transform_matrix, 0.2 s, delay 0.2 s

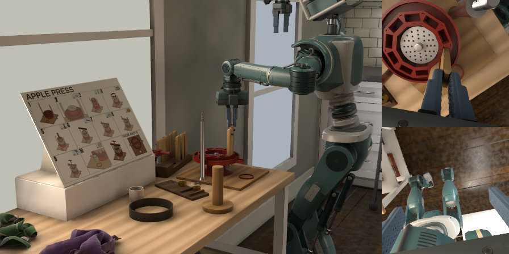R 313 -161 523, 0 0 -100, 0 -100 0, 110. L 254 450 198, 0 -1 -100, -81 -58 1, 10. Base. Camera -605 2162 601, 51 -84 -21, -86 -52 0
right matrix: 1.000 0.000 0.000 0.313 0.000 -1.000 0.000 -0.161 0.000 0.000 -1.000 0.523; gripper: 0.110
left matrix: 0.583 -0.813 0.002 0.254 -0.812 -0.583 -0.012 0.450 0.011 0.005 -1.000 0.198; gripper: 0.010
base: 0.000 0.000 0.000

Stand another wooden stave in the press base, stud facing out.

left matrix: 0.583 -0.812 0.000 0.254 -0.812 -0.583 -0.008 0.450 0.006 0.005 -1.000 0.187; gripper: 0.008
